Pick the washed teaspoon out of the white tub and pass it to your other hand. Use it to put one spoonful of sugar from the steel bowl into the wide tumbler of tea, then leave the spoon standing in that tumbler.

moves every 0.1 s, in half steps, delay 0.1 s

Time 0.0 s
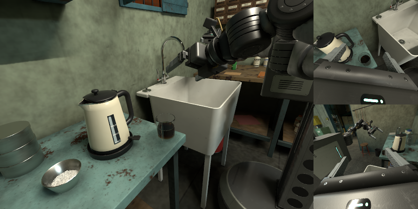C524 R582509487481508402402492519110e647544562 L521530371449550570585538536110e599518282

hold
R500504500 L500504500
R500516500e500516500 L500516500e500516500
R500532500e500532500 L500530500e500532500
R500546500e500546500 L500546500e500544500
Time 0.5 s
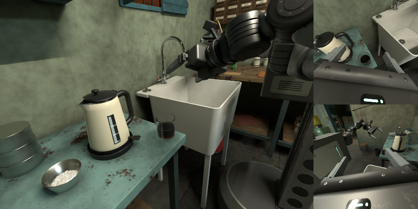C524 R582512487481508402402492519110e647545562 L521533371449550570585538536110e599519282

R499554502e503550499 L500554500e503548499
R500548500e503546499 L500550500e503544499
R500542500e502540501 L500540500e500540500
R502538501e500538500 L502538501e500540500
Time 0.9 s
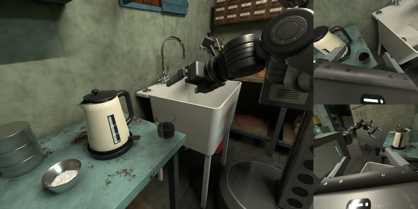C524 R582521487480508402402492519110e647554562 L520543371449550570585538536110e599529282

R502536501e500538500 L502538501e500538500
R500536500e500538500 L500538500e500538500
R500538500e500538500 L500538500e500540500
R500540500e500540500 L500538500e500540500
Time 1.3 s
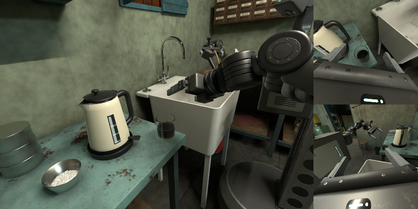C524 R582529487481508402402492519110e647562562 L521551371449550570585538536110e599537282

R500540500e500542500 L500540500e500540500
R500534500e497538501 L500534500e497540501
R500522500e496528500 L500522500e497532501
hold
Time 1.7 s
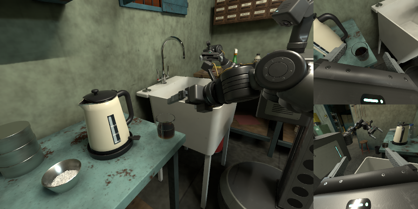C524 R582537487481508402402492519110e647571562 L521558371449550570585538536110e599545282

hold
hold
hold
hold
R490508493505502498460
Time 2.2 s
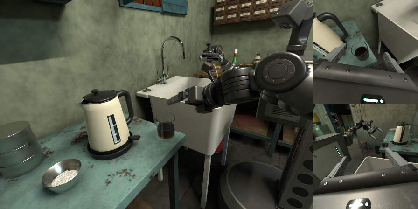C524 R582537487481508402402492519110e646572562 L521559371449550570585538536110e599547282

R481516484512506497460
R464526472521510497460
R451534464527514495460
R440538457532516493460
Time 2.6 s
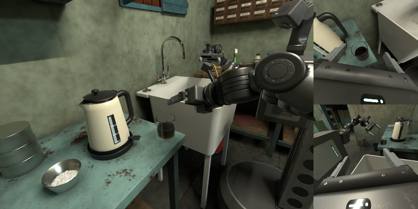C524 R578540484477516404403492522091e644568562 L521559372449550570585538536110e599547282

R439542456535518492460
R437542455536518493460
R438544458536520493473
R440544459536520493500
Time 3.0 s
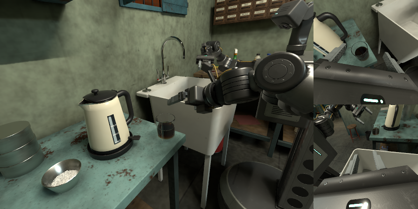C524 R566549476468539413405491531034e634558557 L521559371449550570585538536110e599547283

R439548461537520491500e448426454
R437554469537518491500e451428453
R437562475536518493500e456432451
R436578486536518493500e459446450
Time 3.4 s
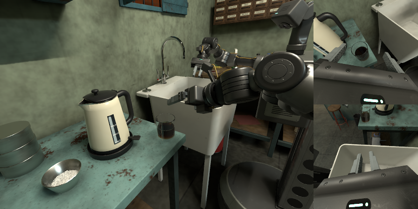C524 R553558468461561431409488540021e623544549 L520559371449550570585538536110e599546282

R437588497535520492500
R440598512532518493500
R445606523528516496500
R455606535523512497500
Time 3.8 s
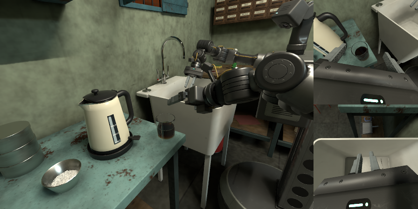C524 R540576467458577452414482547021e614537538 L521559371449550570585538536110e599546282

R463606542519510498500
R469606547514508498500 L502500501
R472604551512506497500e492558494
R475604554510506498500
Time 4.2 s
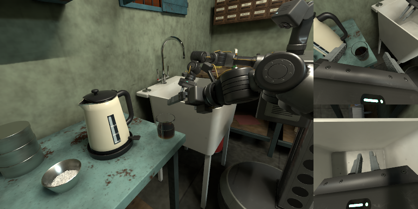C524 R532597474457584466416477550021e611544533 L521559371449550570585538536110e599546282

R478604556510506498500
R479604559509506500500
R478602558509504500500
R478602558509504500500
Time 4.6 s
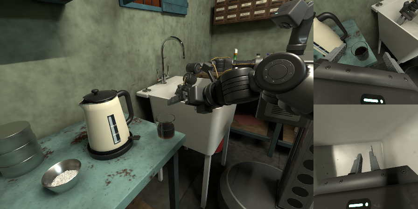C524 R527618486457587474418475551021e610556533 L521559371449550570585538536110e599546282

R478600553507504499500
R476594542507504499500
R475584526504504500500
R474574508
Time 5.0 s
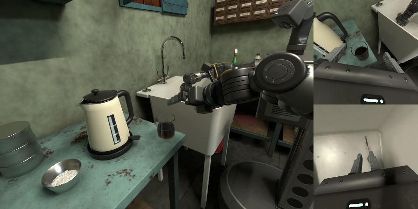C524 R522639496458588480419473552021e609565529 L521559371449550570585538536110e599546282

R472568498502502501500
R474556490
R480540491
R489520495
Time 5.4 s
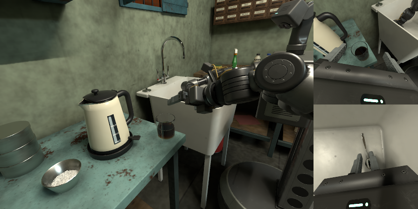C524 R517653497458589481419473553021e605572518 L521559371449550570585538536110e599546282

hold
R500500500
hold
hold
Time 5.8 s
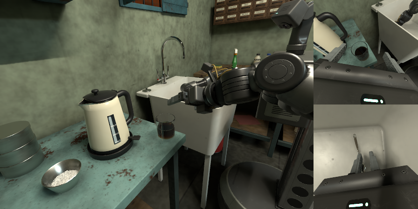C524 R515655496458589481420473553021e603574514 L521559371449550570585538536110e599546282

hold
R511502490499504497500
R525502479499506493500
R542502466498512486500
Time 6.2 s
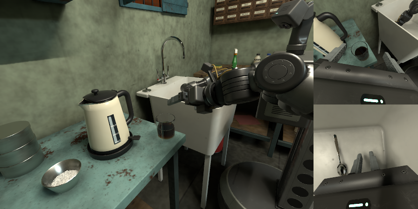C524 R516656496458589482420473553021e604574515 L521559371449550570585538536110e599546282

R550502459498514481500
R544502461497512483500
R533502471497508488500
R517502486
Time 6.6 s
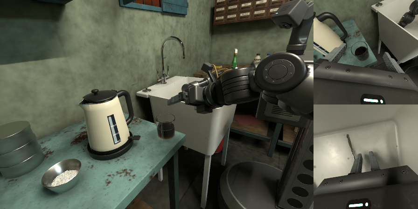C524 R525656488466593484422482560021e605574517 L521559371449550570585538536110e599546282

hold
hold
hold
R512496492503498497500
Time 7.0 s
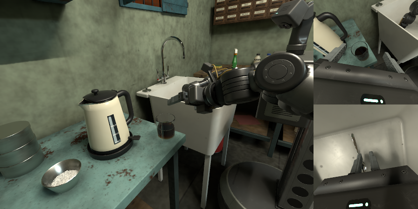C524 R527656486468593483423485562021e605574517 L521559371449550570585538536110e599546282

R526494486505496494500
R533492482505494494500
R529494485505494494500
R517498492
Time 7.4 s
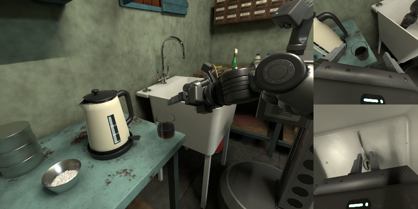C524 R532655483472595485421486559021e605573518 L521559371449550570585538536110e599546282

R506500496
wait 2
R500500500
R498504499
R496508498
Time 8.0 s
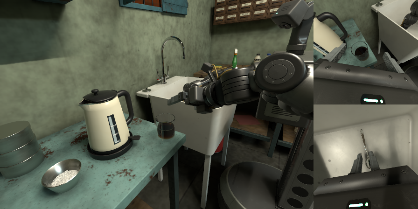C524 R533655483473595486420486558021e605573518 L521559371449550570585538536110e599546282

R496510498498500499500
R496512500
R496512498
R496510498499502502500
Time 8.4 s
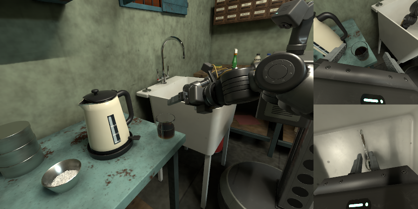C524 R533657483474595485420487558021e604574516 L521559371449550570585538536110e599546282

R496510498
R497510501
R497510501
R497510501
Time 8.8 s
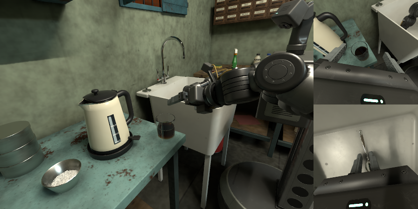C524 R532659482473595485420487559021e604575515 L521559371449550570585538536110e599546282

R499512502
R500512500
R499510502
R499510502
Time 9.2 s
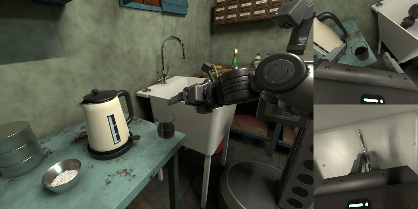C524 R531662482473595485420487559021e604577514 L521559371449550570585538536110e599546282

R499510502
R500512500
R500510500
R500500500
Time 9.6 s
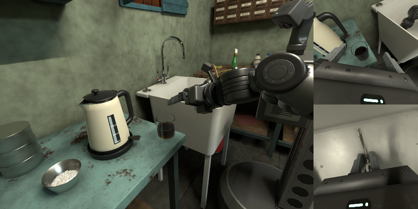C524 R531664483473595485420487559021e604578513 L521559371449550570585538536110e599546282

hold
hold
hold
hold
hold
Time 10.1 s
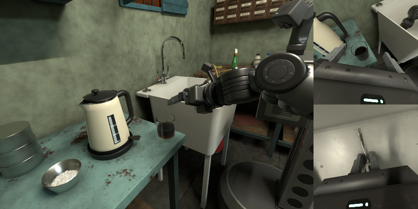C524 R531664483473595485420487559021e604578513 L521559371449550570585538536110e599546282

R500502500500500500494
hold
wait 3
R500502500500500500495
hold
